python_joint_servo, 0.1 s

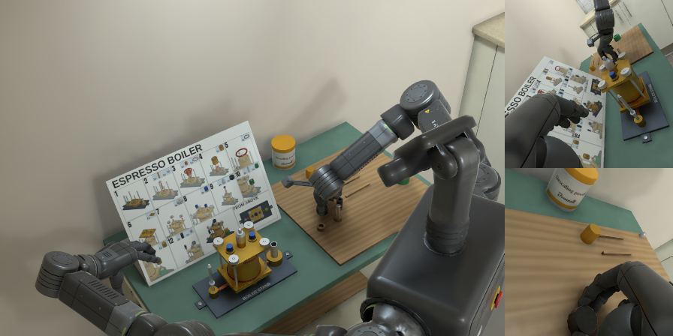R joints 89 55 -122 108 45 -81 133, 437 -368 29, 0 0 -100, 43 -90 0, 27, tips 15 25 124, 24 67 126, 6 69 125, -10 40 63, -21 39 57. L joints 78 22 -45 31 103 -98 -88, 596 194 208, -3 -28 -96, 10 95 -28, 96, tips 15 12 123, 21 -106 124, 4 -106 125, -13 -107 122, -28 -104 102. Torso joints 290. Base. Camera -147 727 1281, 45 -60 -66, -83 -56 -6
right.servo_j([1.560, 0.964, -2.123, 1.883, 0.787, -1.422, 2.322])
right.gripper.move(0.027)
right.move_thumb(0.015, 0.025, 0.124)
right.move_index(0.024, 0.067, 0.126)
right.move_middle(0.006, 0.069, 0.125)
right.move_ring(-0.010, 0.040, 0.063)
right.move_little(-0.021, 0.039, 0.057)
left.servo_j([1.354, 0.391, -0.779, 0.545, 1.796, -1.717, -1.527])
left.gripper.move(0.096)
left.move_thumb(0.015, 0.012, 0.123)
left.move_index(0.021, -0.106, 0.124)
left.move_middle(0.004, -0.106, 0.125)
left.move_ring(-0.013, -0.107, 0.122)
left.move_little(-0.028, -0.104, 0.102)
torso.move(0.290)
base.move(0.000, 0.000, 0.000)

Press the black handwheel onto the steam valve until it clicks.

right.servo_j([1.578, 0.976, -2.114, 1.901, 0.799, -1.439, 2.308])
right.gripper.move(0.012)
right.move_thumb(0.017, 0.041, 0.120)
right.move_index(0.022, 0.057, 0.123)
right.move_middle(0.006, 0.062, 0.123)
right.move_ring(-0.010, 0.040, 0.060)
right.move_little(-0.020, 0.040, 0.055)
left.servo_j([1.354, 0.392, -0.779, 0.546, 1.796, -1.717, -1.527])
